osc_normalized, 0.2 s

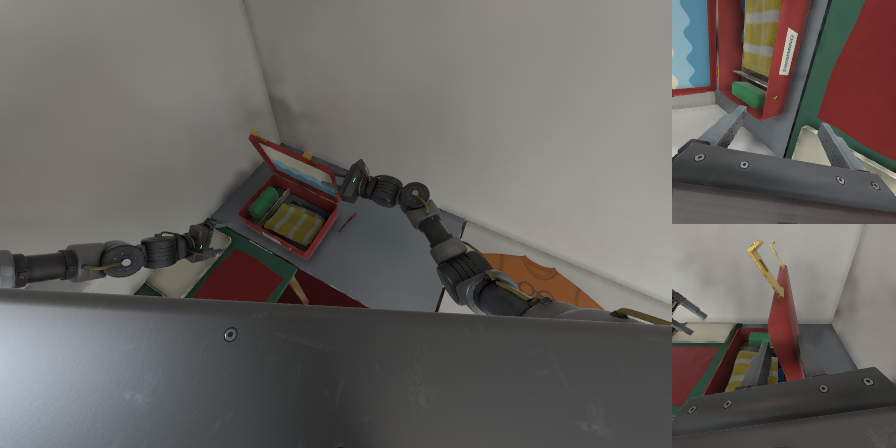R 607 56 284, 43 86 -27, 90 -38 23, 36. L 429 413 158, 57 -29 -77, -68 35 -64, 100. Base. Head 3 61. Camera 115 4 863, 48 3 -88, 5 -100 0

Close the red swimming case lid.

[0.000, 0.000, 0.000, 0.000, 0.000, 0.000, 0.34, 0.000, 0.000, 0.000, 0.000, 0.000, 0.000, -0.82, 0.000, 0.000, 0.000, 0.000, 0.000]
